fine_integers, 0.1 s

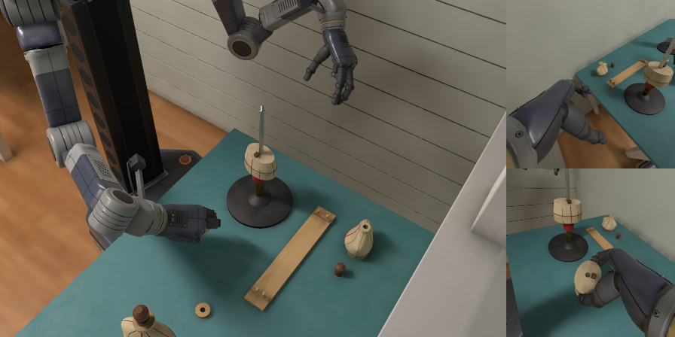R 505 -171 96, -32 28 -90, 66 75 0, 63, tips 16 10 125, 23 94 127, 6 83 125, -10 41 57, -22 41 52. L 470 265 200, -3 -42 -91, -100 9 0, 92, tips 15 7 124, 23 -100 125, 7 -100 125, -10 -40 66, -21 -39 60. Base. Camera 1035 -482 989, -47 44 -77, 67 74 1
50491,-17146,9601,-9607,-25456,-2187,6299,1557,1037,12467,2346,9354,12689,561,8319,12499,-955,4074,5730,-2155,4053,5204,46983,26492,20047,18851,-20584,4220,9176,1469,674,12399,2341,-9998,12511,662,-10007,12539,-989,-4046,6611,-2147,-3872,5991,0,0,0

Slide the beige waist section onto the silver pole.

50580,-14839,14467,-11306,-24827,-2570,4840,1629,2756,12345,2360,9120,12726,596,7122,12299,-1006,4153,5651,-2148,4130,5126,46990,26491,20072,18850,-20586,4227,9184,1538,735,12393,2338,-10017,12506,666,-10089,12527,-994,-4052,6599,-2125,-3867,5996,-2,-23,-1
